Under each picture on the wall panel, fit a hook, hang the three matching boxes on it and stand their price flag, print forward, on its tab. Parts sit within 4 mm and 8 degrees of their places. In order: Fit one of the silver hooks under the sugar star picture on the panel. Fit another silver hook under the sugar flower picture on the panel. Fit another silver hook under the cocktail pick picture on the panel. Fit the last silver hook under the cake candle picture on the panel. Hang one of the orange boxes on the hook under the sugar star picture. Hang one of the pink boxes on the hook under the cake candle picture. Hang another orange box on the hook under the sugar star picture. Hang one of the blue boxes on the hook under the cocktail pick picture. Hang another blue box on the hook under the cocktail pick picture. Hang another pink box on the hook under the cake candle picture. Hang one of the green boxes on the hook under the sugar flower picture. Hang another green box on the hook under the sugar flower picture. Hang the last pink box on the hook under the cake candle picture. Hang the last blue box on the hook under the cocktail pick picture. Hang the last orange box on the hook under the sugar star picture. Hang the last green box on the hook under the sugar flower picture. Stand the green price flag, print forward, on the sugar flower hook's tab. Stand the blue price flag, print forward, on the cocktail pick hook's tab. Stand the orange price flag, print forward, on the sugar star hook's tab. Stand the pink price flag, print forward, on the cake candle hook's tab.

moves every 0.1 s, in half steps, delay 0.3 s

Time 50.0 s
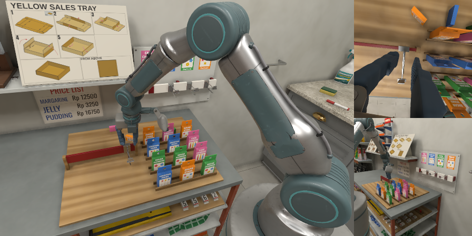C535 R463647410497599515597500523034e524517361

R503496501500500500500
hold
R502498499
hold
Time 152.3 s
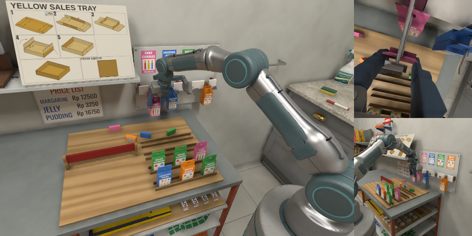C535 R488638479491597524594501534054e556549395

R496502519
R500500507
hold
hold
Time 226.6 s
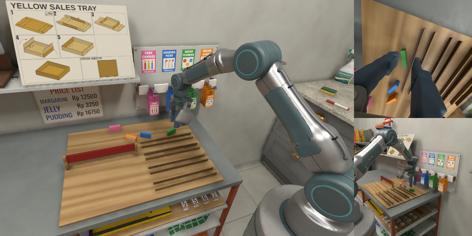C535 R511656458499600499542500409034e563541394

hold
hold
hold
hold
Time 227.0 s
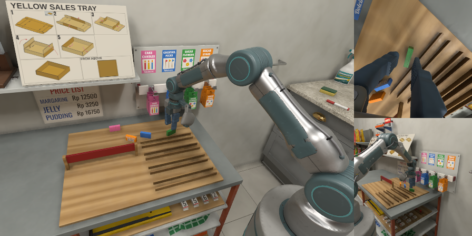C535 R507661460500600500565500424034e560546396

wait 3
R501520502
R501540504
R501544504
R498532504
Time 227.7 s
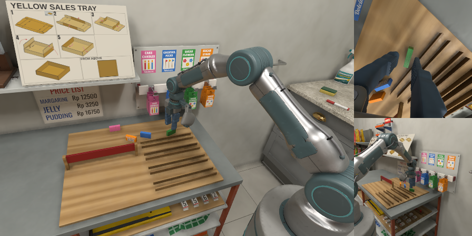C535 R507661460500600500564500423034e560546396

R499520503500500500500
R500510500500500500477
hold
hold
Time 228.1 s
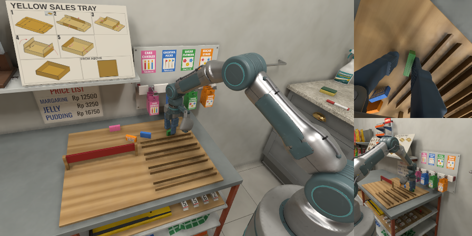C535 R507669461500600500564500423034e558552399

hold
R503496501500500500497
hold
R502492499500502500500
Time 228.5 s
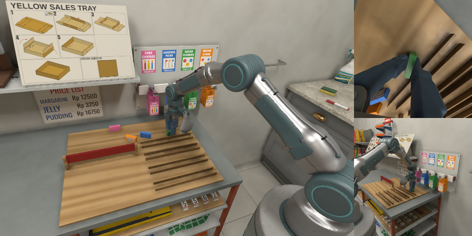C535 R507671461500600500564500423013e557553399

R503468498500508500500
R504440499500518500500
R509424503500540500500
R515424504498562501500
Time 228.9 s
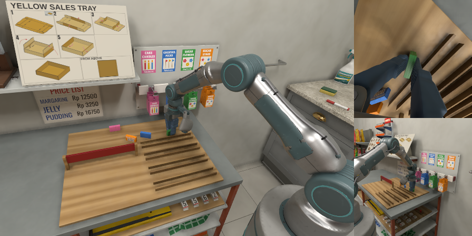C535 R507670461500600500563500422013e557553399

R515424504498574501500
R515426504497576499500
R515428504499576498500
R517430508500576500500
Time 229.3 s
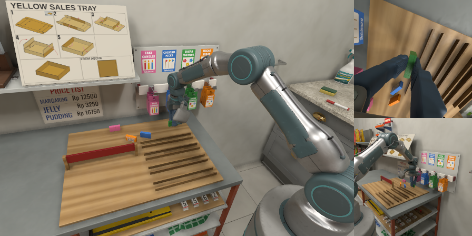C535 R509654462500600500532500405013e561545397

R518432512500576500500
R520436515498576501500
R519442518498574501500
R522446522498574501500
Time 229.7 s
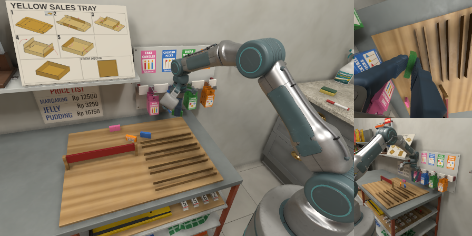C535 R512639464500600499475499403013e565539394

R524448525500576500500
R526450528500576500500
R527454530500576500500
R528458532500576500500
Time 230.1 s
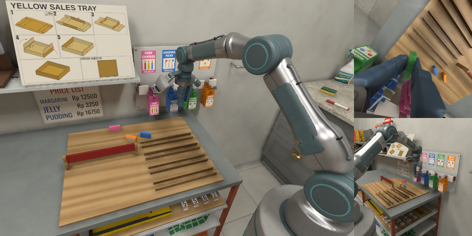C535 R516627469499600498427498432013e569536394

R528460534501576502500
R529462536501574502500
R530462538500574500500
R527462537500576500500
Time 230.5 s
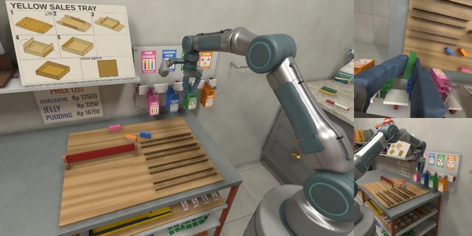C535 R521619475498600499403498476013e572536396

R528464539500576500500
R530468538501576502500
R528480539503576501500
R524492539502574499500
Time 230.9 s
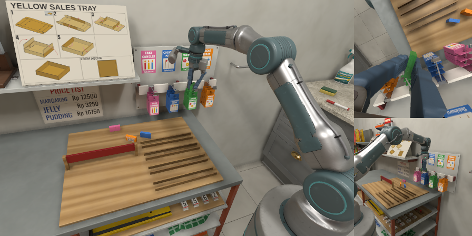C535 R527610484498600500408498539013e575538400

R521506539500572500500
R522516536500564500500
R513524520502538499500
R503526505502514499500
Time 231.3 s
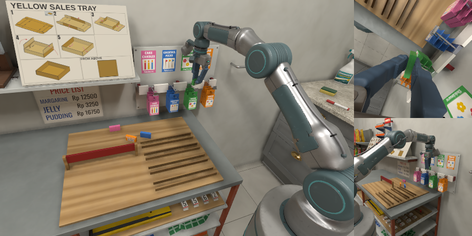C535 R533607493498600502444497583013e576544405

R499516496
hold
hold
hold
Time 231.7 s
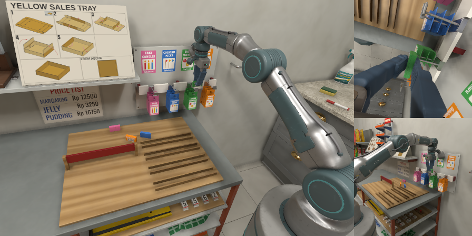C535 R535612497499600503466497594013e577549409

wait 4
R501496494
hold
hold
hold
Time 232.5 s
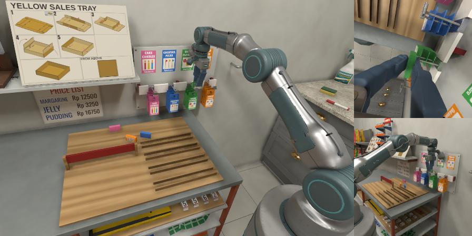C535 R535613497499600503465497594013e577549409

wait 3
R502504496
R503512498
R502512499
R501510497
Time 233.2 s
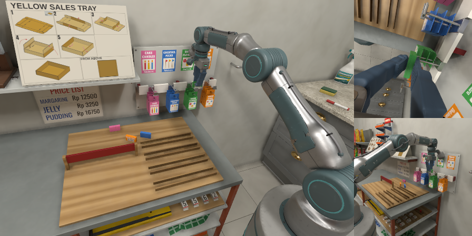C535 R535612497499600503465497594013e577549409

R501508497
R501510497
R501506497
hold
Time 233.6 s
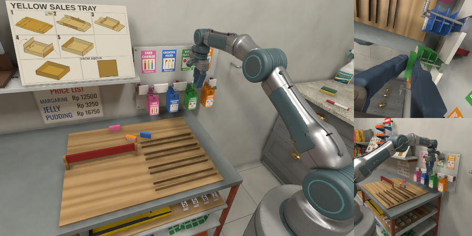C535 R535615497499600503465497594013e577549409

hold
R501506497
R501514497501498502511
hold
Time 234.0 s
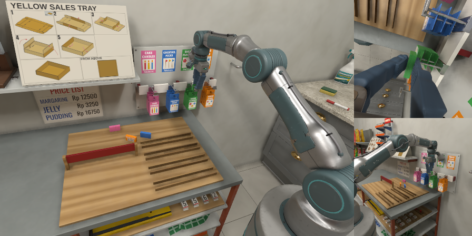C535 R535617497499600503465497594013e577549409

R503500498
hold
R501494497
R498466497500498500500
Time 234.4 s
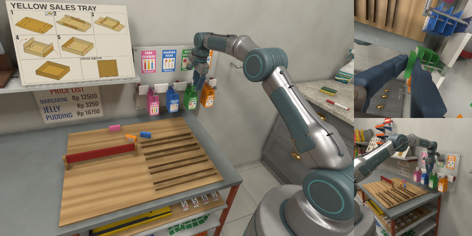C535 R535619497498600503464497593019e577548409

R494440492502490499540
R485436471502464499540
R477446448500440500531
R473468441499426498500
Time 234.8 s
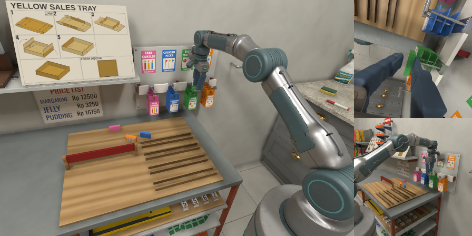C535 R535615497499600503463497593028e577549409

R472490444499424498500
R472516451499424498500
R473532456500424500500
R474540457500424500500
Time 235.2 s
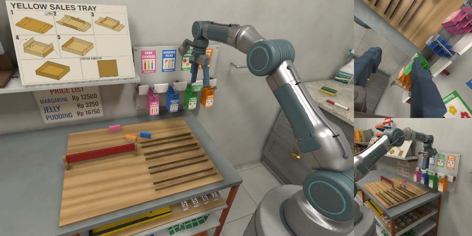C535 R530606488498600503426497567069e576541403

R474544457500424500500
R475546459500424500500
R475546459499424498500
R475546459499424498500
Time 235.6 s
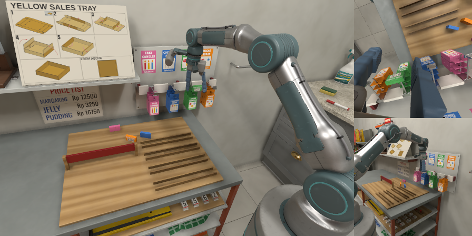C535 R524613479498600501401498516069e574536397

R475546459500424500500
R475546459500424500500
R474546462500424500500
R474546462500424500500
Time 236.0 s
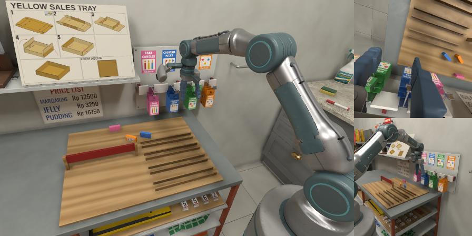C535 R517624470498600499409498459069e571535394

R474546462500424500500
R475546459500424500500
R474546462500424500500
R473544463500424500500
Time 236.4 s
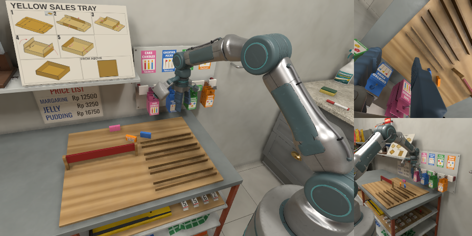C535 R512635462499600499446498416069e567535392

R474544465502424499500
R472540468503424501500
R468536473501424502500
R462532482500424500500
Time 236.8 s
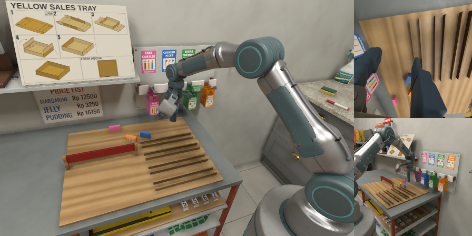C535 R505645454500600499501499400069e562537390

R459530489500424500500
R455526494500424500500
R453522498501424502500
R450518505501424502500
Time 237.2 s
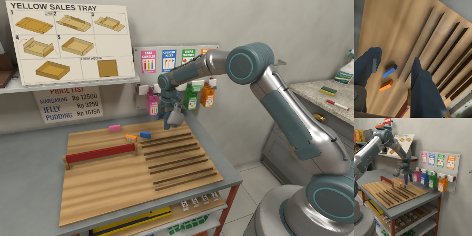C535 R497654449501600499556499417069e557542389

R449514510501428502500
R457510512501440502500
R468504510501456502500
R484500506501478502500
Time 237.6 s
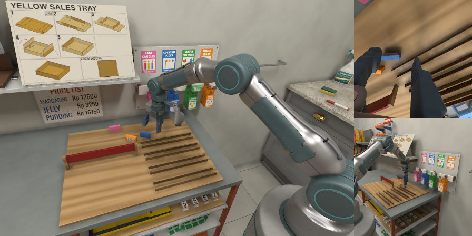C535 R488658449501600500589499455069e550551391

R498498501501494502500
hold
hold
R502496499500500500500
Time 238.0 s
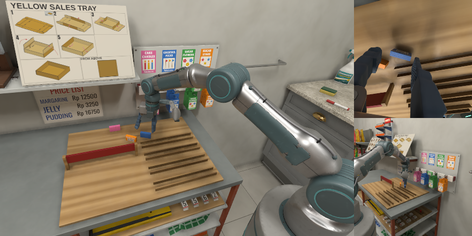C535 R480660452500600500599500487069e546559392

hold
hold
hold
hold
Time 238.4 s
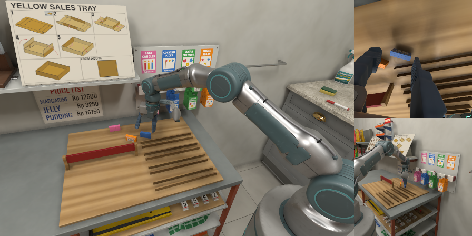C535 R480660452500600500599500487069e546559392

R503498501
R504496502
R506496501
hold
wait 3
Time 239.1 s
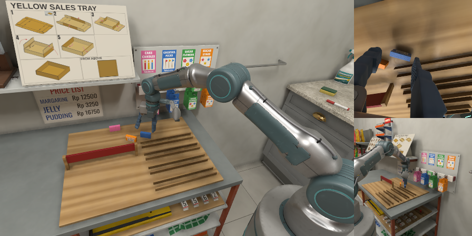C535 R480660452500600500599500487069e546559392

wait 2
R500522500
R496544501500502500500
R496548501
R496534501
R497518499
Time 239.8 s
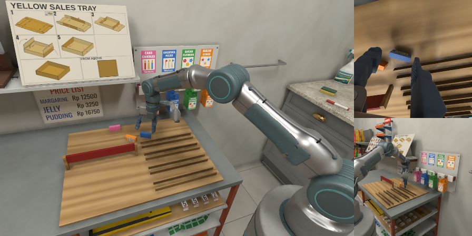C535 R480662452500600500599500487069e546560393

R500508500
hold
hold
R502496499500500500484
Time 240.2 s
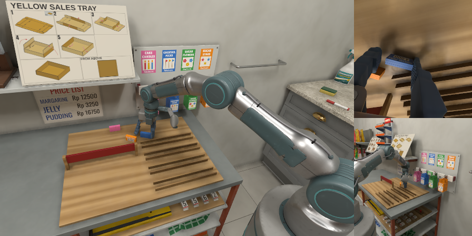C535 R479671452500600500599500486069e543566394

hold
hold
hold
R503492498
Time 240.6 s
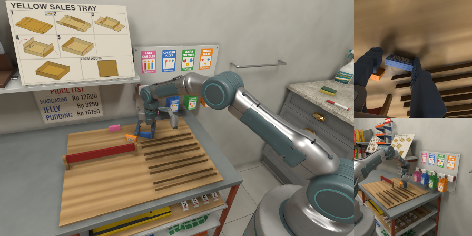C535 R479671452500600500599500486059e543566394

R504472495501500502496
R508448490
R516434470500500500500
R521430449
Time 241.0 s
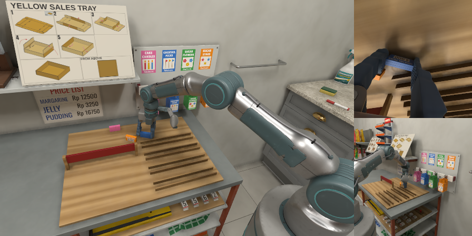C535 R479670452500600500599500486056e543566394

R524428438
R525430437
R526436442
R524446450
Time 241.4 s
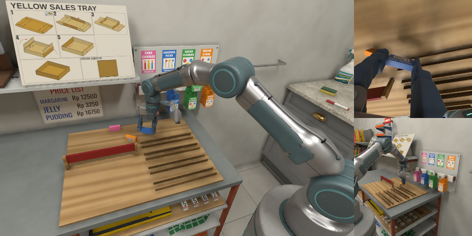C535 R481659446500600501599501486056e547553389

R517460464
R509476477
R505488489
hold
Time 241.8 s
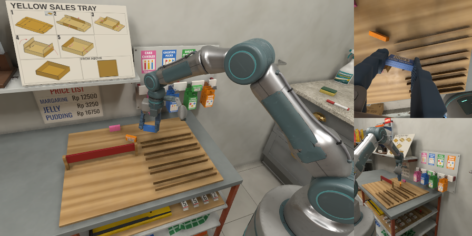C535 R486644433500600501599500486056e552537380

hold
hold
B501506500
B503516500
B505527500
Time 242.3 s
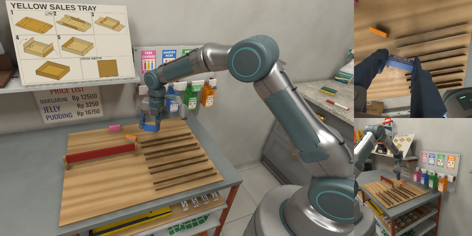C535 R487642431500600500599500486056e554535378

B506537500
B508547500
B509555500
B510560501
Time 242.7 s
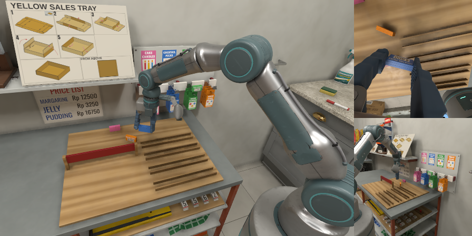C535 R479642429500600500599500486056e548535376

B511564501
B512565501
B511565500
B511563500
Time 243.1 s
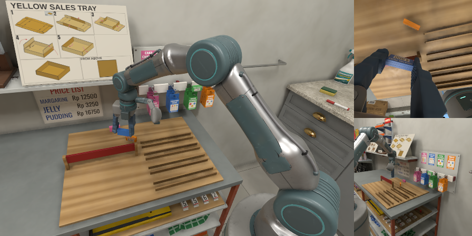C535 R459642421500600500599500486056e526535368

B510559500
B509552501
B507544501
B506535500
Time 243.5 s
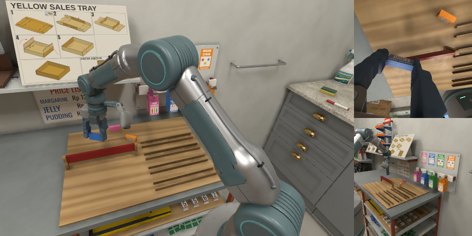C535 R429642410500600500599500486056e499535358

B504524500
B502513500
hold
hold
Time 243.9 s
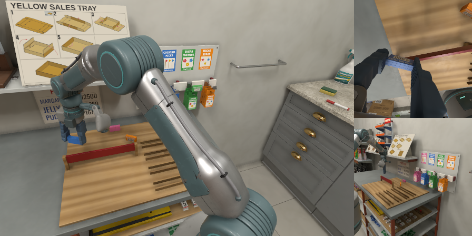C535 R412642403500600500599500487056e481535351

hold
hold
hold
hold
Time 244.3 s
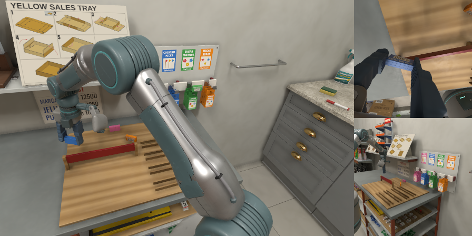C535 R411642403500600500599500487056e478534349

hold
R529486512500518500500
R557474527500536500500
R579462539498548501500
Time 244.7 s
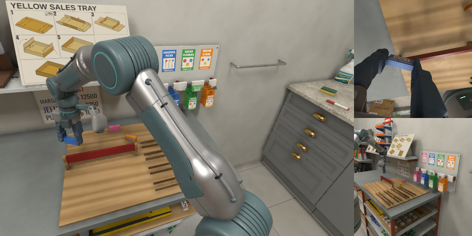C535 R410642403500600500599500487056e478535349

R589460544498554501500
R591460545500558500500
R591460545500558500500
R592458544499558498500
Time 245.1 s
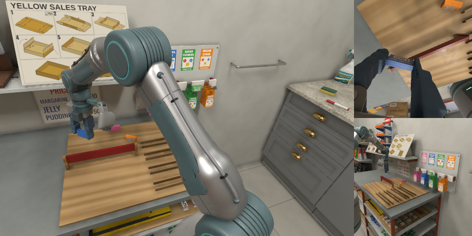C535 R423637409500600500591500459056e484530351

R593458546499558498500
R592460544500558500500
R591460545500558500500
R591460545502558499500
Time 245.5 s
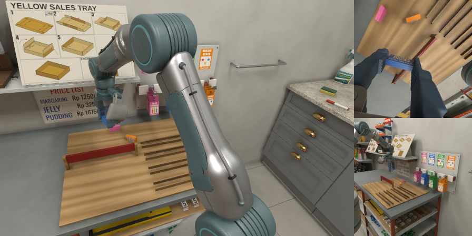C535 R440630417499600500569500428056e496523352

R591460545501556497500
R589460544500556500500
R588460545500556500500
R587462547500554500500
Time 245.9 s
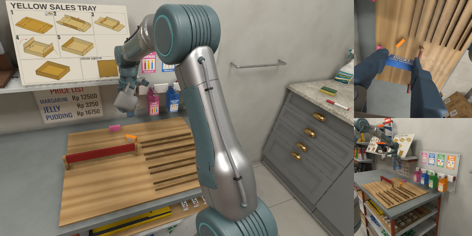C535 R462621429499600500526500403056e507519353

R588466552500552500500
R586470556502548499500
R583474560501544497500
R581476564501540497500
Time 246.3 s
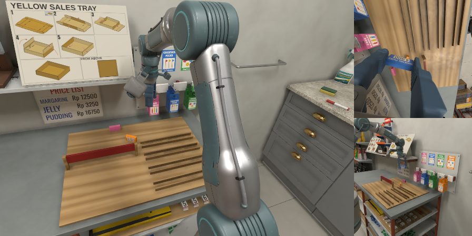C535 R481613439498600500485500401056e515517355

R577480569502540499500
R567484575502544499500
R553488583502550499500
R520496590502562499500
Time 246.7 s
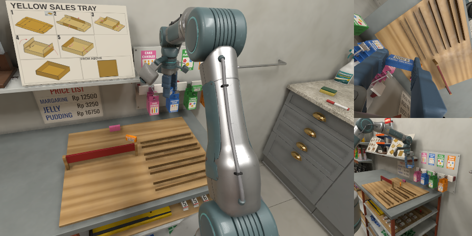C535 R497608451499600500457500410056e522520361

R490504589503568501500
R475514577503562501500
R474520558503548501500
R482526531503526501500
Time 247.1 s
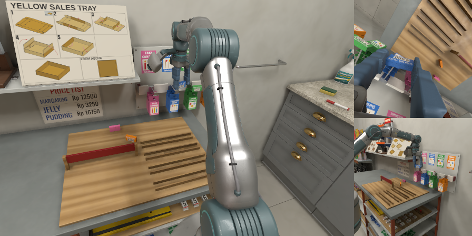C535 R508606469500600500425500434056e525532375

R492526506500508500500
R497514495
hold
R498498497503500501500
